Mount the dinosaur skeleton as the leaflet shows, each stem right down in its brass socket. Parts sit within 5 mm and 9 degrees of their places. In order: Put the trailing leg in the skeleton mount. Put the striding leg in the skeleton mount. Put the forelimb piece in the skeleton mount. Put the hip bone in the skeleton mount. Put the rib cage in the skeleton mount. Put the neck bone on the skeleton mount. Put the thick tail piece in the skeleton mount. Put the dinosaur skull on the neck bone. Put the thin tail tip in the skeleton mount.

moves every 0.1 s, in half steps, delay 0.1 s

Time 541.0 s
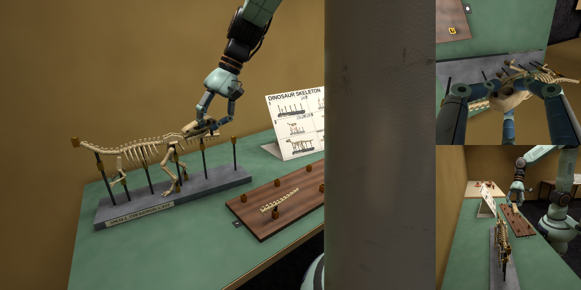C522 R483534382452588496413453514030t500478645i517508643m476515646e552440318

R392474486499502504500i493498498
R390474484
R390476484499502504500
R392476486
R392476486499504502500
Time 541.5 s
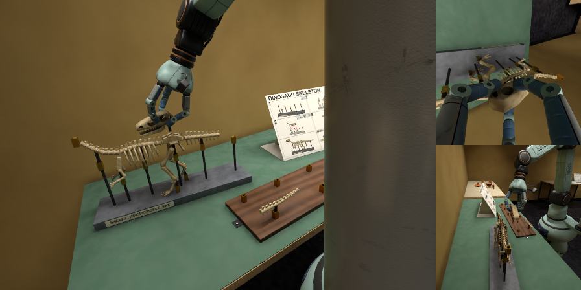C522 R455528377451587497414452516030t500478645i518506644m476514646e543442325

R392478486t500506498i492501497m513492495
R390480484499502504500
R392480486
R393482484500502503500m513491495
R395484485t500505498
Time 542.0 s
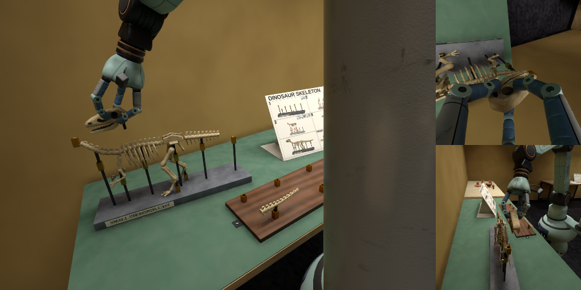C522 R423521373451587497414452518030t500479645i517507644m476515646e527449331

R403488487
R418492487
R434496489
R449502492
R465512494
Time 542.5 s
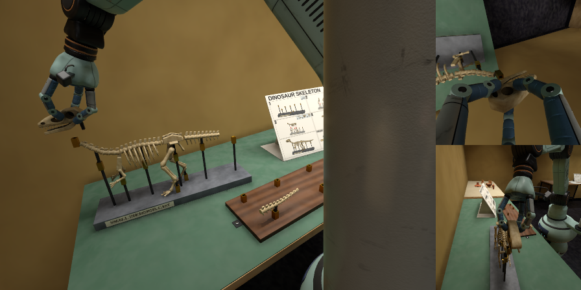C522 R403520370451587498414452518030t500479645i517507644m476515646e511458335

R480516497
R492510501
R499504502499500502500
R500500500
hold
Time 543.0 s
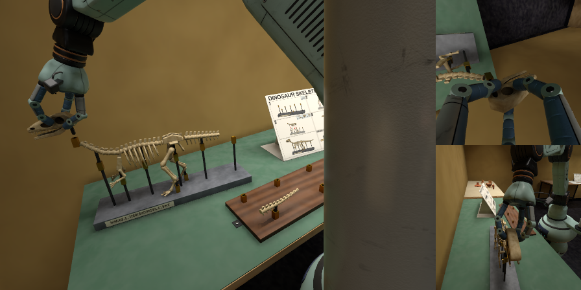C522 R399522369450586497415451518030t500479645i517507644m476515646e509460335

hold
R500500500496502502500
R497502500493504502500
R496506502494504501500i492502497
R497510500
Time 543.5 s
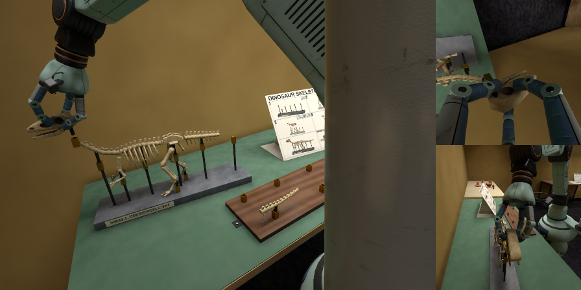C522 R399523369449586495416451522030t500479645i517507644m476514646e509460336

R500510500
R500508500
R498508499
R497508498501500498500
R497510498502500497500
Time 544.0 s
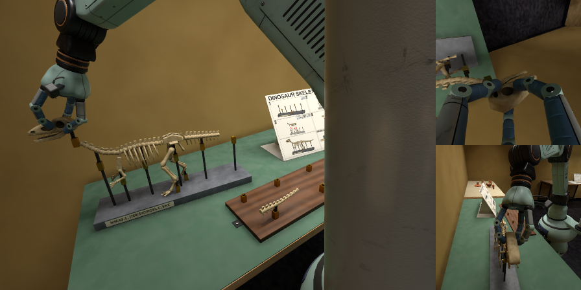C522 R398525369449586496415451522030t500479645i517507644m475514646e508460336

R497510498502500497500
R497510498502500497500
R496510499501500496500t500503498i494503498m511492495
R494510498501500496500t500502499i496504499m509493496
R494510498502500497500
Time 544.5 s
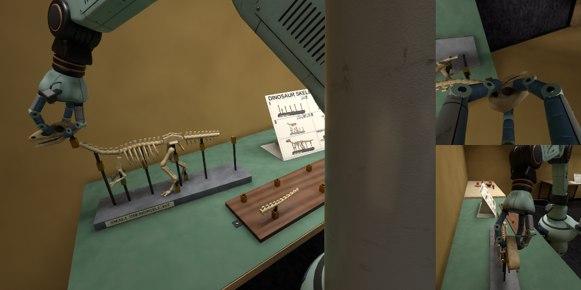C522 R397528369453588497414454521030t500478645i517508644m475514646e505462336

R495510496502500497500i498501499m510494496
R497510498502500497500
R498508499
R498506499
R500504500
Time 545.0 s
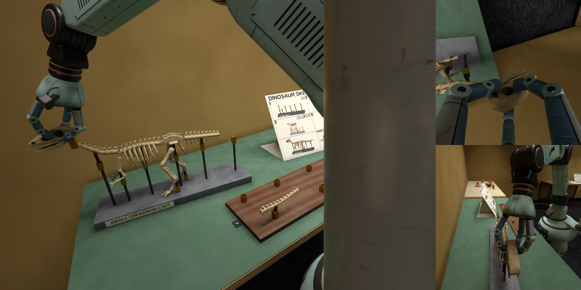C522 R396531368454589498413456521031t500478645i518507643m476515646e504464336

hold
R500500500
hold
hold
R500500500t500501500i498501500m505496499
Rt500501500i499500500m501500500
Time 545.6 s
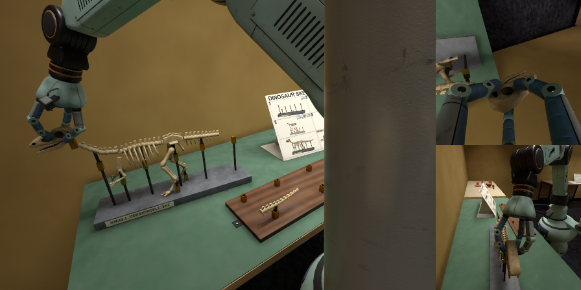C522 R396531368454589498413456521031t500478645i518507644m475515646e504464336

Rt500498500i502501500m498501500
Rt500496500i504502500m497502500
Rt500488501i510507501m492504500
Rt500488501i510508502
Ri508508502m496501500
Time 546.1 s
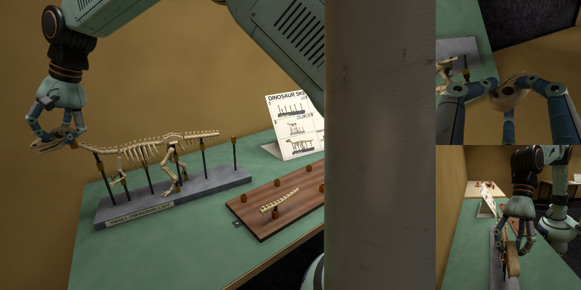C522 R396531368454589498413456521050t500467646i526513645m469519647e504464336

Rt500496501i505505502
Ri503503501
hold
hold
R506490499i501501500
R512480501
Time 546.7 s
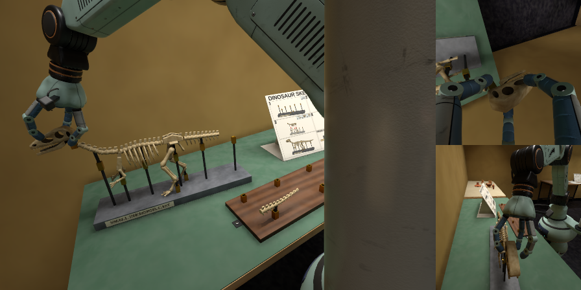C522 R396531368454589498413456521058t500463647i531518646m467519647e504463336

R517466500
R520456500
R517450500
R514450501
R510460500
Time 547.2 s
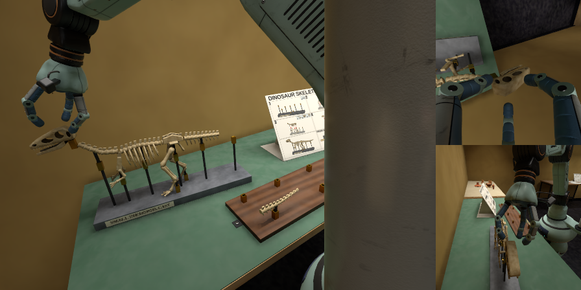C522 R401520368454589499413455521058t500463647i532518646m467519647e509459334

R506472499
hold
R500496500
R500500500
hold
hold
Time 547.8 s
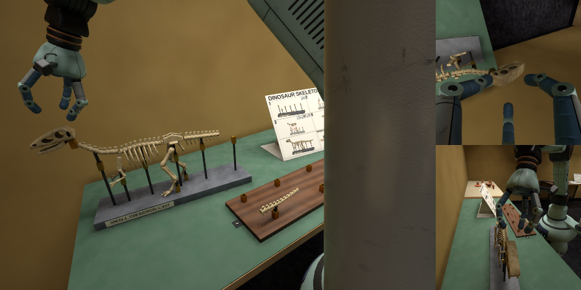C522 R402515368454589498413456521058t500463647i532518646m467519647e510458334

B499498500
B496494500
B493489500
B490484499
B487480499
B485477499
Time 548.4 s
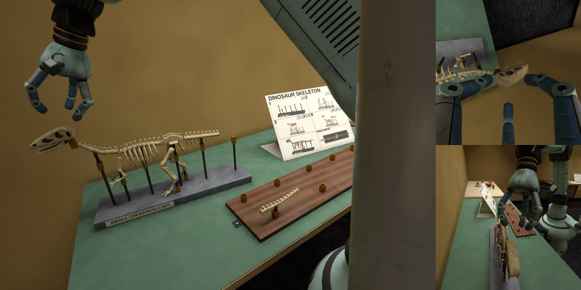C522 R410515368454589499413456521058t500463647i532518646m467519647e518459334

B483473499
B481470499
B480468499
B478465499
B477463499
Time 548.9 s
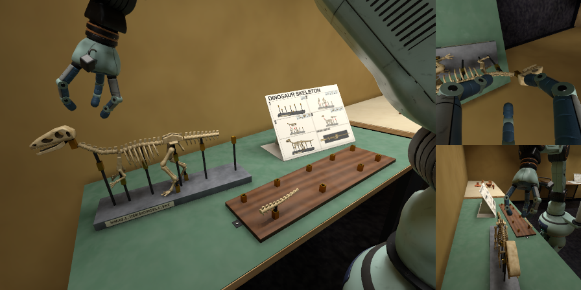C522 R427515368454589499413456521058t500463647i532518646m467519647e537458333

B477463499
B477463498
B476463498
B477464499
B478465499
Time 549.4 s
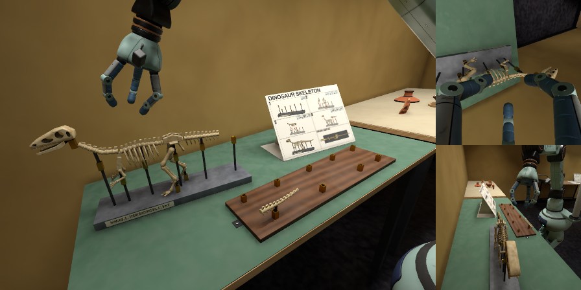C522 R454515368454589499413456522058t500463647i532518646m467519647e561458332

B479466499
B480469499
B482472499
B484475499
B486478499
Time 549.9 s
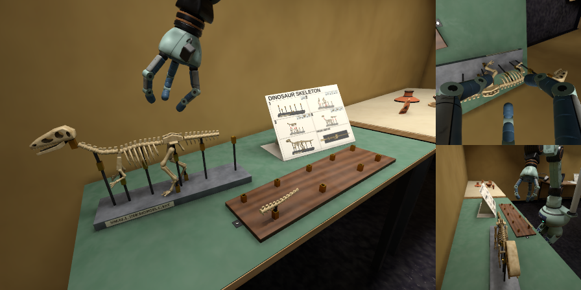C522 R473515367454589499413456522058t500463647i532518646m467519647e581458332

B489482499
B492487499
B494491500
hold
hold
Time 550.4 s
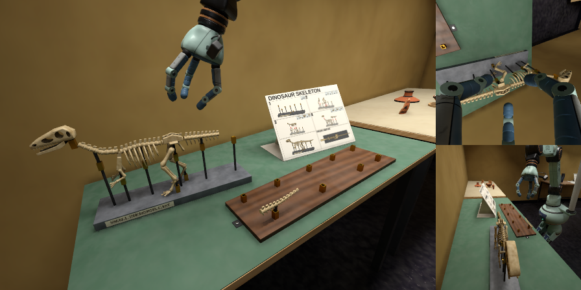C522 R482515367454589499413456522058t500463647i532518646m467519647e589458331

hold
hold
hold
R503498500t500501500i499500500m501499500
R503490500t500512500i490494500m511494500
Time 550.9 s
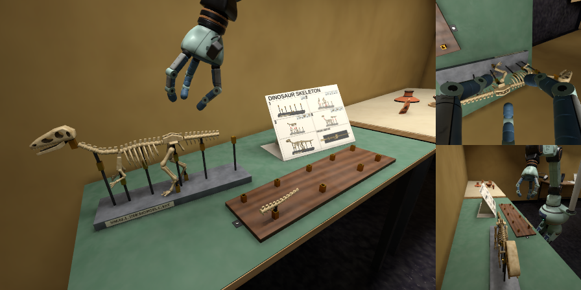C522 R482515367454589499413456522058t500464647i532518646m467519647e589458331

R507482498t500511500
R519492491t500504499i495497499m505497499
R532510486501500498500t500513495i483490493m517490493
R543526482505504494500t500505499i495497499m506497498
R548538478511508485500t500511496i488493495m513493494
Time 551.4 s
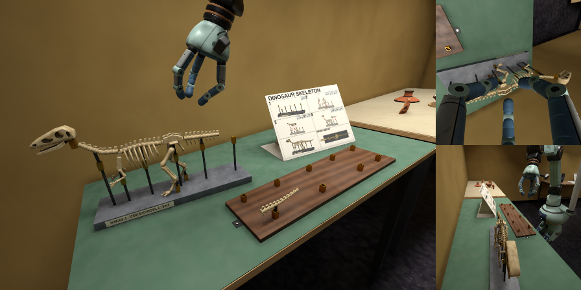C522 R487515365455589500413456522024t500479644i517510643m483510644e595454328

R550548475518512479500t500495503i506504504m494504504
R553554474528516476500t500494503m493504504
R554558473532514479500
R554558473533508485500i503502501m496502501
R553558474530502490500
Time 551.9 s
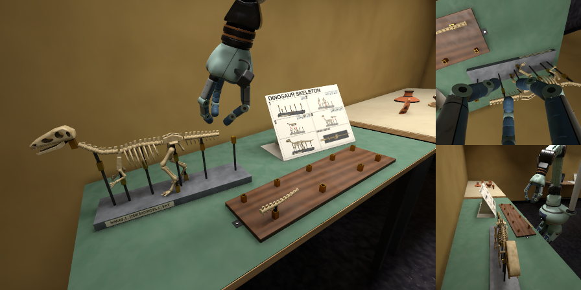C522 R504530359473592528409467523033t500476647i521512647m479512647e601449321

R552560476529498491500
R551560478526494494500
R551564478525492496500
R552564479521490498500
R554568480517486497500
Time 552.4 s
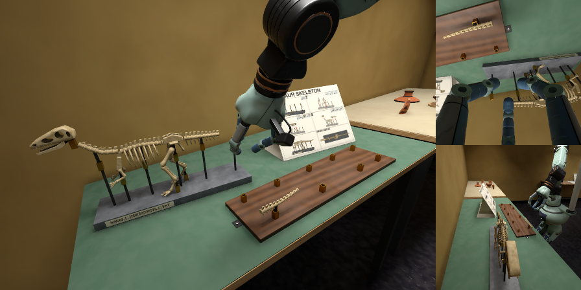C522 R516545354475585547406466511034t500475647i521513647m478513647e605446316

R556574481513484499500
R559580481507482500500
R556578481501484498500
R549574486498488496500
R536566494496494492500
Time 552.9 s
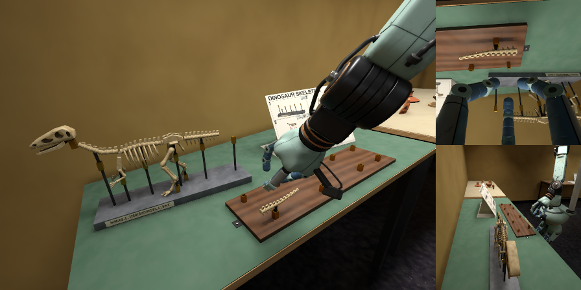C522 R531565349468581550406467494034t500475647i521513647m478513647e603447317

R526554499497498490500
R513540502499500492500
R504528505499502494500
R501514506
R500504503498500499500
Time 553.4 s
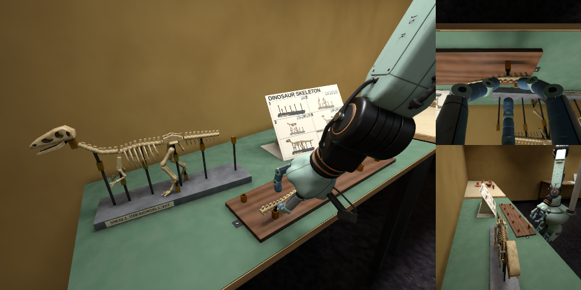C522 R536577350473584548404473493034t500475647i521513647m478513647e597450318

hold
R500500500
R499502502
R495512506
R493522512
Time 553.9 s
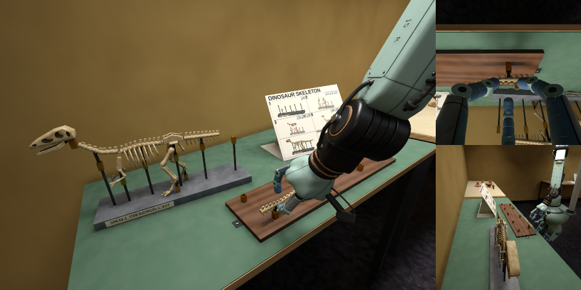C522 R536578350473584547404473493034t500475647i521513647m478513647e596451319

R491526516
R491524513498500499500
R492520511
R495518511
R496516509
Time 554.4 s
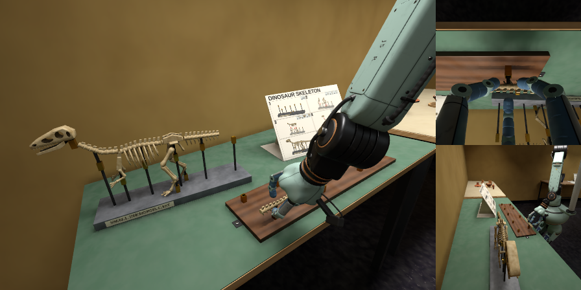C522 R534584353474584547404473494034t500475647i521513647m478513647e590455322

R495514506
R496508505
R498504503
R499502502
hold
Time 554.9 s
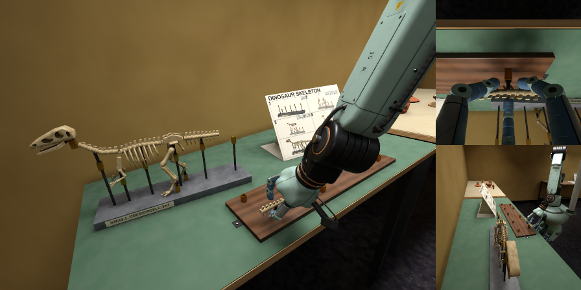C522 R533587355473584547404473494034t500475647i521513647m478513647e588456323

Rt500507500i495496500m505497500
Rt500513500i489493500m511494500
Rm511494500
Rt500504498i495497498m505497498
Rt500506497i492496496m508495496
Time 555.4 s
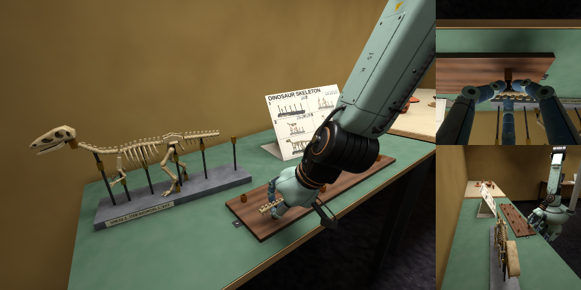C522 R533587355473584547404473494014t500486647i513506647m486509647e588456323

Rt500509496i489495494m511493493
Ri491496495
Ri492498496m512492493
Ri494500498
Rt500503499i497503500m508494496
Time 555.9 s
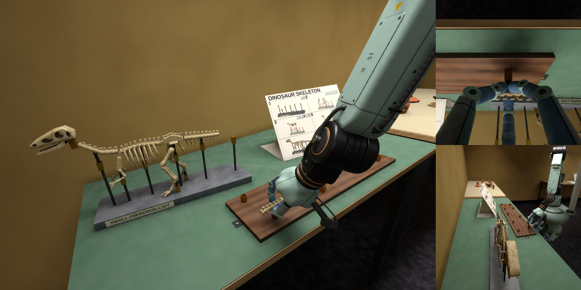C522 R533587355473584547404473494008t500490646i509503644m487508646e588456323

hold
R500498500t500503498i496503499m508493495
R500490500
R500480500
R500474500
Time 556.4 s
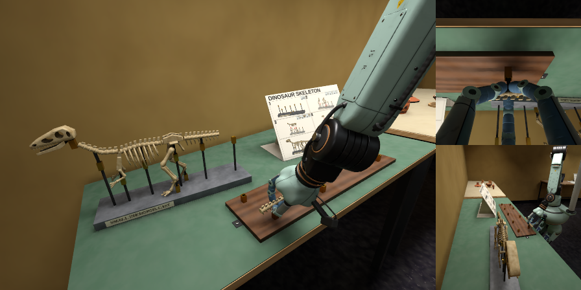C522 R533584355473584547404473494009t500489645i509504645m487508646e589455322

R499468502i496503499m509492494
R496460505
R495452514
R489446532
R482444551500502500500
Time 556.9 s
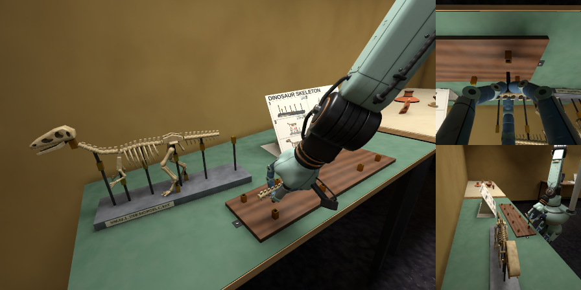C522 R531573358474584546404473494009t500489645i509504645m487508646e598450321

R475442568500506503500
R470440582499508504500
R471444588499506504500i497504500m509492495
R470444589500506503500
R469448591500506503500
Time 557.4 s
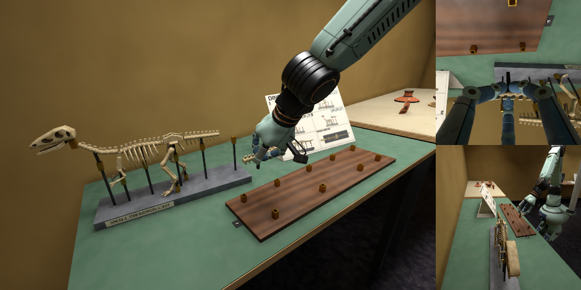C522 R523556382474584547404471500009t500489645i510505645m486508646e602449326

R469452591501506506500
R467454592501508506500m510491494
R469458591500506503500i495498497m508495496
R470466585500506503500
R475476576
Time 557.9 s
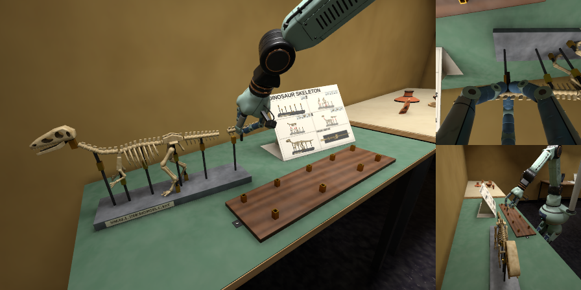C522 R514546406474584547406468506009t500489645i509503644m487508646e597455334

R480488562502502501500t500505498i494500498m509494496
R485496548502502501500m510494495
R490508530t500505497i493500497m510493494
R495516514
R498512503502500501500m510492495
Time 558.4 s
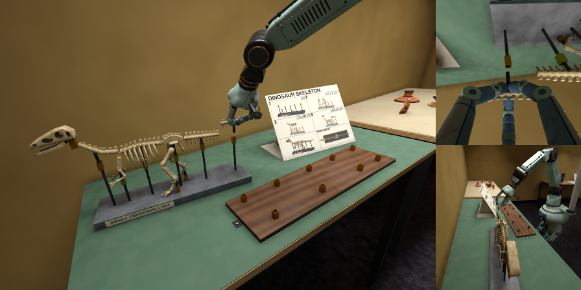C522 R511547415474584548406467507008t500490645i509503644m487508646e593460340

R500504500i493501497
R500500500
hold
R500500500499500502500
R499502502494506505500
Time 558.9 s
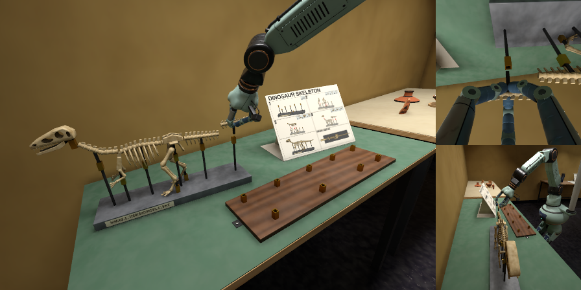C522 R511547415474584548406466507008t500490645i509503644m487508647e593460340

R499504502490512507500
R499506502492508504500
R500508500i493502498m511492494
R500512500
R500510500
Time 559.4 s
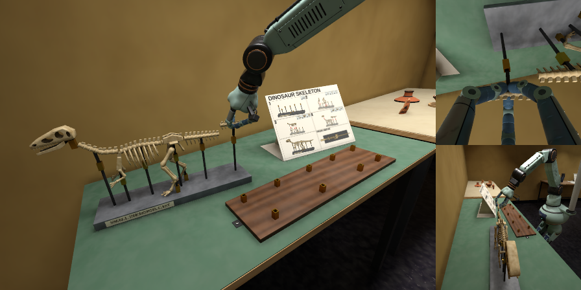C522 R511549415474585545408464514008t500490645i509503645m486508647e592461341

R500508500
R500510500
R500512500
R500510500
R498510499502500497500
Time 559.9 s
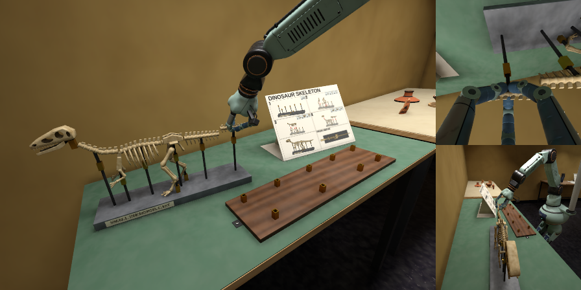C522 R511552415474585545408464514008t500490645i509503645m486508647e591462342

R498510499
R498512499501500496500
R498510499502500494500t500504498i493502497m511491493
R498510499
R498508499
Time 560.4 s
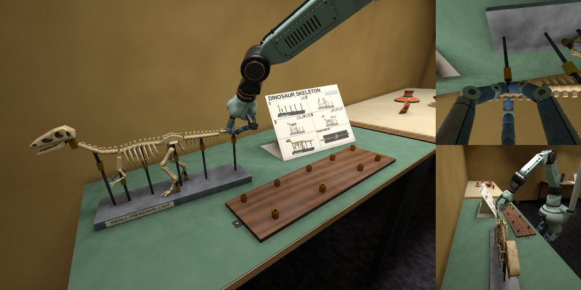C522 R510555415477585547406468513007t500490645i509503644m486507646e589463342

R498506499501500498500i492502497m512491492
R500504500
hold
R500502500i493503498m512491493
hold
hold
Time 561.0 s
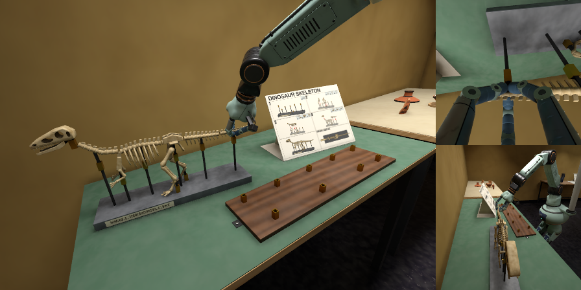C522 R510555415478585547406468513007t500490644i508504644m486508646e589464342

Rt500503499i496501499m508494496
Rt500501500i499500500m502498499
Rt500498500i501501500m499501500
Rt500496500i503502500m497501500
Rt500493500i507504500m496502499
Rt500493501i509506501m496503499
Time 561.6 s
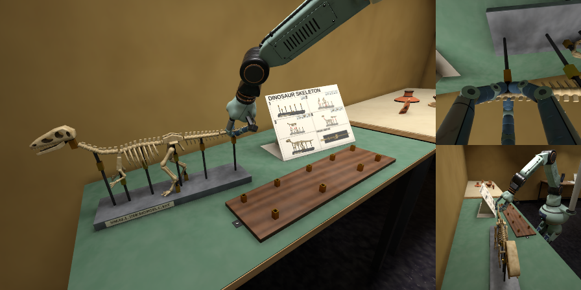C522 R510555415478585547406468513013t500487645i510505644m483509647e589464342

Rt500494501m498501500
R500500500i503503502m500500501
Rt500498501
Ri500501501
Rt500499501
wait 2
R502492494
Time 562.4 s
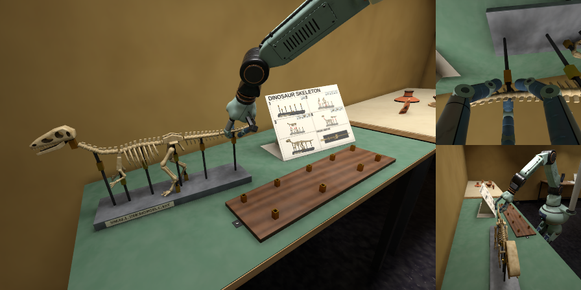C522 R510556415478585547406468513026t500479647i518510647m481510647e589464342

R505482489
R509470481
R513462475
R525458466
R535456459
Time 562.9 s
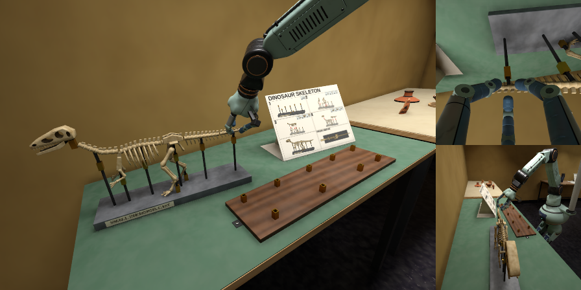C522 R513548410477585547406468513026t500479647i518510647m481510647e594458337

R545454451
R550454448
R549458449
R546462454
R538470461
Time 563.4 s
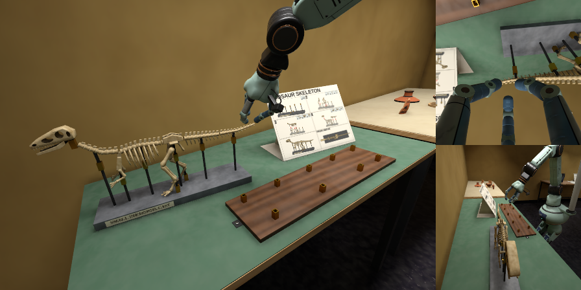C522 R525537397477585548406468513026t500479647i518510647m481510647e609447326

R530476470
R522482479
R515488486
R507494493
hold
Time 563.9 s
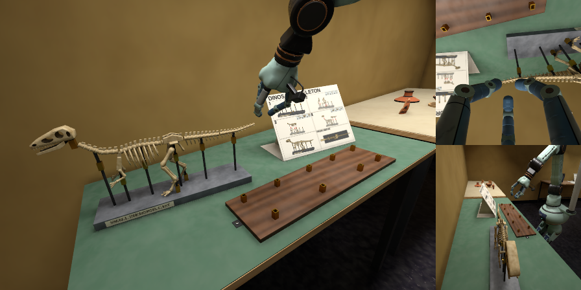C522 R532531391477585547406468513026t500479647i518510647m481510647e616444322

R500500500
hold
hold
hold
hold
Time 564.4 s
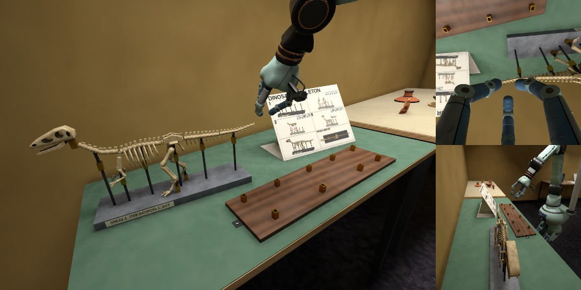C522 R532531391478585547406468513026t500479647i518510647m481510647e616444322

hold
hold
hold
hold
hold
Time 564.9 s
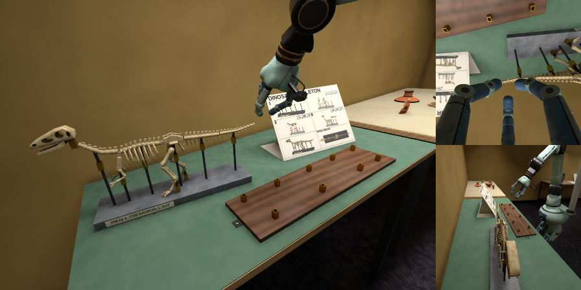C522 R532531391478585547406468513026t500479647i518510647m481510647e616444322

done
